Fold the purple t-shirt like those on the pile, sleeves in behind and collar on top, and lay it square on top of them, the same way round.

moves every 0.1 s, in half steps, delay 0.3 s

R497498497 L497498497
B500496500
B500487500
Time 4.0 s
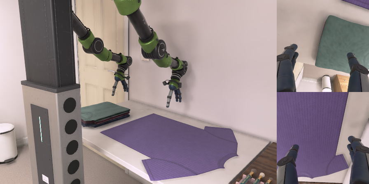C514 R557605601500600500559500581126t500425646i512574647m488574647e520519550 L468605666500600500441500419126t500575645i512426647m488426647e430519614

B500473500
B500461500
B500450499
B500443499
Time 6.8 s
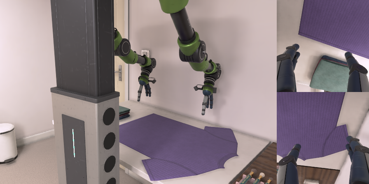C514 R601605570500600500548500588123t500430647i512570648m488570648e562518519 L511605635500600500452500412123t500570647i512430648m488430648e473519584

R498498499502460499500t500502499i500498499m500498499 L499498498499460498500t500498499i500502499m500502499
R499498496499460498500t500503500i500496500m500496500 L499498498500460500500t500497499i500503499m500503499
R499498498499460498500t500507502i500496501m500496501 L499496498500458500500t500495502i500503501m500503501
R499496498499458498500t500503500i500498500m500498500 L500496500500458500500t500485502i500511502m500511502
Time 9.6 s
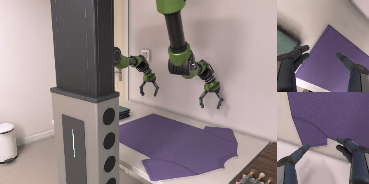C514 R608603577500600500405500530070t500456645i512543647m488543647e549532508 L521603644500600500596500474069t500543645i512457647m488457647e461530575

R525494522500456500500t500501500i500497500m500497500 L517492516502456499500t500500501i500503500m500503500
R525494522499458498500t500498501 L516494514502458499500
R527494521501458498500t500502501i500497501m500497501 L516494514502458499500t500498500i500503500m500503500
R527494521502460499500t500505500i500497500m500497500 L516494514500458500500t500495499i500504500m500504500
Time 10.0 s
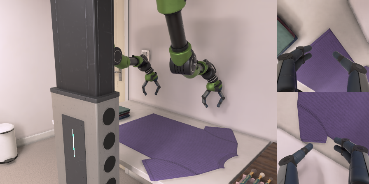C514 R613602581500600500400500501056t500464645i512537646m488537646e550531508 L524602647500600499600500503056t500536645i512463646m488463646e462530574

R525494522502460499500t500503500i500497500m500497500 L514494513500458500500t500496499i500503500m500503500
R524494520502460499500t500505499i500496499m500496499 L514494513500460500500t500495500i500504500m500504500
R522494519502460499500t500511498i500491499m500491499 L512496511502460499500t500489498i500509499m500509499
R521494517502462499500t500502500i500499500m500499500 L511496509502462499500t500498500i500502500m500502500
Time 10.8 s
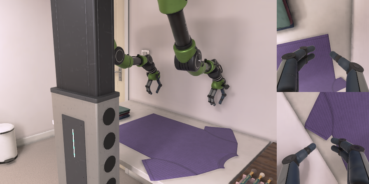C514 R622601588500600500411500455040t500472644i512529646m488529646e556527511 L530601652500600500587500549039t500527644i512471646m488471646e465529574

hold
hold
R498498499t500498500
hold
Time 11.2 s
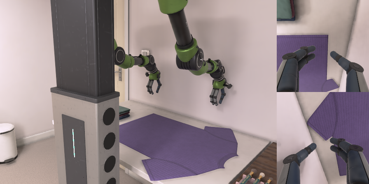C514 R623600590500600500420500440037t500473645i512527646m488527646e558526511 L531601653501600500577500564039t500529645i512472646m488472646e466529573

hold
hold
hold
R496496495 L496496495
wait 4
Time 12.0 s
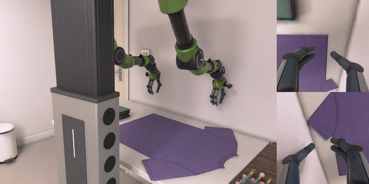C514 R623600590500600500420500439040t500471646i512528647m488528647e558527511 L531600653500600500576500565040t500529645i512472647m488472647e466529572

hold
R498504499e504502507 L498506499e504502505
R498516499e504514507 L498518499e504514505
R497532497e504530507 L498534499e504532505
R499548498e506540507 L499548498e505542505
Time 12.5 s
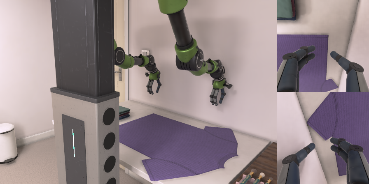C514 R623600589500600500420500440040t500471646i512528647m488528647e558527510 L530600652500600500576500565040t500529645i512472647m488472647e466530572

R499562498e507544509 L499560498e506546507
R499560498e507544509 L499558498e506548507
R499554498e504546507 L499554498e504548505
R498550499500500500500e504548505 L498550499e504548505
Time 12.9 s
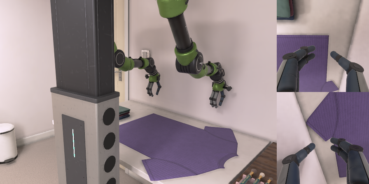C514 R623604589500600500420500440040t500471646i512528647m488528647e558531510 L530604652500600500576500565040t500529645i512472647m488472647e466534572

R497550497e504548505 L498550499e504550505
R497550497e504548505 L498550499e504550505
R499548498e504548505 L499550498e504550505
R499550498e504548505 L499552498e504550505
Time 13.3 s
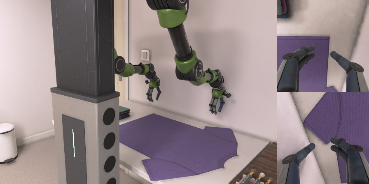C514 R623615590500600500420500440040t500471646i512528647m488528647e558540511 L530615653500600500576500564040t500529645i512472647m488472647e466543572

R499552498e504548505 L499552498e503550503
R498552499e504548505 L498552499e503550503
R498552499e504548505 L498550499e503550503
R498546499e503550503 L497546497e503550503
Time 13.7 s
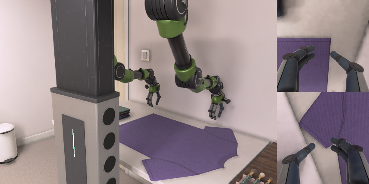C514 R623624589500600500420500440040t500471646i512528647m488528647e558549511 L530624653500600500576500565040t500529645i512472647m488472647e466552572

R499538498e501552502 L499538496e502550501
R499522498e501536502 L499524498e502536501
hold
hold
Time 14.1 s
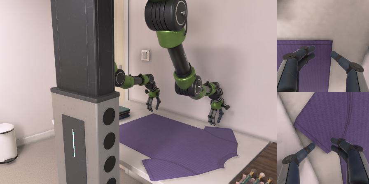C514 R623633589500600500420500440040t500471646i512528647m488528647e558558511 L530633653500600500576500565040t500529645i512472647m488472647e466561572

hold
hold
R498506499 L498504499
R498514499499500502500 L499514498499500502500
R499522498 L499522498
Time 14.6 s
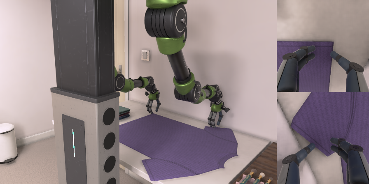C514 R623636589500600500420500440040t500471646i512528647m488528647e558563510 L530636652500600500576500565040t500529645i512472647m488472647e466566572

R499522498 L499524498
R499520496 L498520499
R497514497 L497512497
R497508497
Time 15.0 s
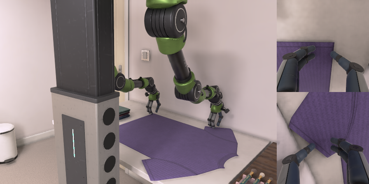C514 R623638590499600499420499439040t500471646i512528647m488528647e559562511 L530638652500600499576501565040t500529645i512472647m488472647e467565573

R498506499 L498502499
R499506498 L499504498
R499506498 L499506498
L499508498
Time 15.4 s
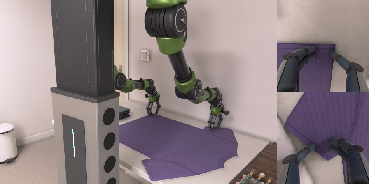C514 R623641589499600499420499440040t500471646i512528647m488528647e559561512 L530641652499600499576501565040t500529645i512472647m488472647e467565573

hold
hold
hold
R498506499
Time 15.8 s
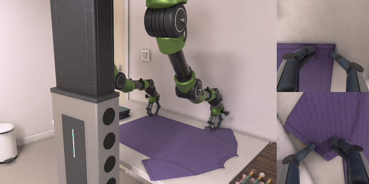C514 R623642589499600500420499440040t500471645i512528647m488528647e560561513 L530642652499600499576501565039t500529645i512472647m488472647e467564574

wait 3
Rt500501500i500498500m500498500 Lt500499501i500502500m500502500
R497506497t500504499i500496499m500496499 L497506497t500496499i500504499m500504499
R495506495t500512497i500491498m500491498 L496506495t500489497i500509498m500509498
R494506493t500521493i500484495m500484495 L494504493t500480493i500516496m500516496
R493504491t500526489i500479493m500479493 L494504493t500475490i500520494m500520494
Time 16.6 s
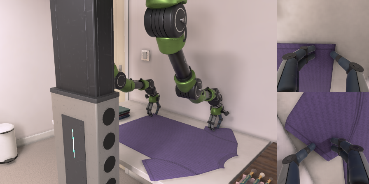C514 R623642590499600500420499440040t500471645i512528647m488528647e560560513 L530642652499600499576501565039t500529645i512472647m488472647e468564574

R494502493t500520491i500482494m500482494 L495502495t500480491i500518494m500518494
R494500493t500510497i500489498m500489498 L495502495t500490497i500511497m500511497
R495500495t500502502i500495501m500495501 L494500493t500497501i500506500m500505500
R494502493t500498504i500498502m500498502 L492502494t500499502i500503501m500503501
